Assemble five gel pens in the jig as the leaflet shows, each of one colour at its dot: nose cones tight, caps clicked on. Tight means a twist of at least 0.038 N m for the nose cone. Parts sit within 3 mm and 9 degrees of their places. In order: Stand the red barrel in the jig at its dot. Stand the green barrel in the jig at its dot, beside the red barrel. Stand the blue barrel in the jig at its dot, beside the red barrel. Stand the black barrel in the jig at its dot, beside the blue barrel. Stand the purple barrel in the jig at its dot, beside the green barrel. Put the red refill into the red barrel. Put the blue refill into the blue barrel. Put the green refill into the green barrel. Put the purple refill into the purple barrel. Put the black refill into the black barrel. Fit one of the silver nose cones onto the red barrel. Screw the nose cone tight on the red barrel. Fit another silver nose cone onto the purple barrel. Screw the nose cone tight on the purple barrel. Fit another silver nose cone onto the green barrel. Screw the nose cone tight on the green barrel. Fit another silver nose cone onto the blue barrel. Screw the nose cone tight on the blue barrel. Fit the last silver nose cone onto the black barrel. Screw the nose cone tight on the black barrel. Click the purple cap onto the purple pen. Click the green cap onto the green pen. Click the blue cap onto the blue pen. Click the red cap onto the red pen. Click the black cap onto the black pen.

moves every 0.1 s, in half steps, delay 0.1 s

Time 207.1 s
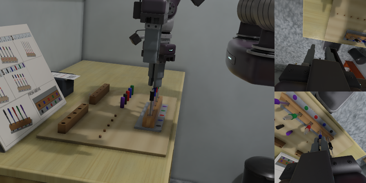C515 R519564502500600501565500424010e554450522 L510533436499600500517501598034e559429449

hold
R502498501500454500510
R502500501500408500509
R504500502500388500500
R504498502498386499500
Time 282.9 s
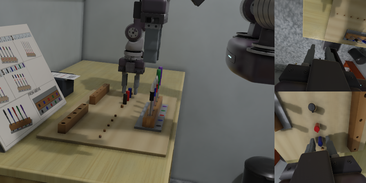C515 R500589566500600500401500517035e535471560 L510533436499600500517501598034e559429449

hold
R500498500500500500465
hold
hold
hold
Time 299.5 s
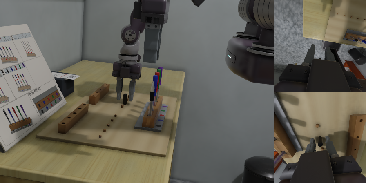C515 R496589544501600500401501517034e533472545 L510533436499600500517501598034e559429449

R502498501500500500466
hold
hold
hold
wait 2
R503482499
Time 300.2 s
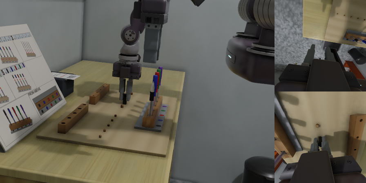C515 R496589544501600500401501517014e533472545 L510533436499600500517501598034e559429449

R504462497
R508440488
R512428477
R519424458
R524426440
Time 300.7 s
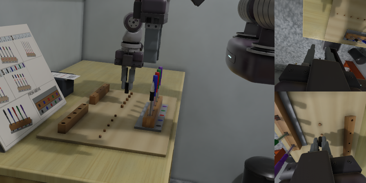C515 R498574539500600500401500517014e539460542 L510533436500600500517501598034e559429449

R529432425
R534436416
R536440413
R536440413
R536440413498498499500
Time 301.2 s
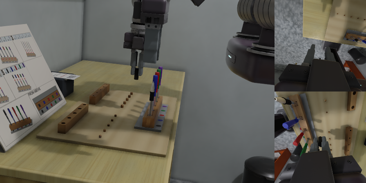C515 R506557517500600501401500517014e550447531 L510533436500600500517501598034e559429449

R536440413
R536444413
R534450416
R530466428
R526488441
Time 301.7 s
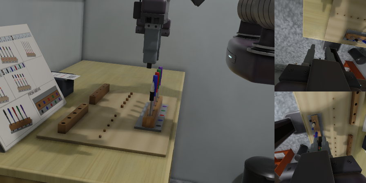C515 R514544496500600501401500517014e559441523 L510533436500600500517501598034e559429449

R518516460
R512536477
R505538491
R503526499
R504512502
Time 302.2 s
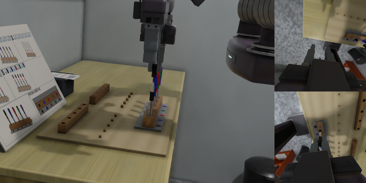C515 R516551490500600500401500516014e558445518 L509533436499600500517501598034e559429449

R504504502
hold
hold
R504506502
R504516502
R502524501
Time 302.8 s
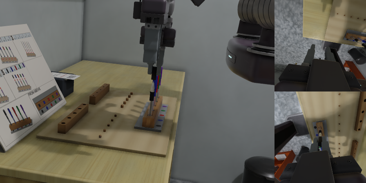C515 R516553490500600500401500516014e557447517 L510533436499600500517500598034e559429449

R501528503
R501526503
R502522501
R502516501
R504514502
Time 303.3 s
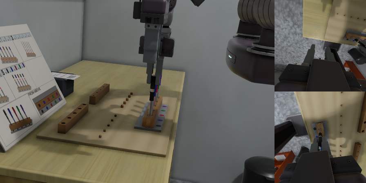C515 R516560489500600500401500516014e554451516 L510533436499600500517501598034e559429449

R504510502
R504510502
hold
hold
hold
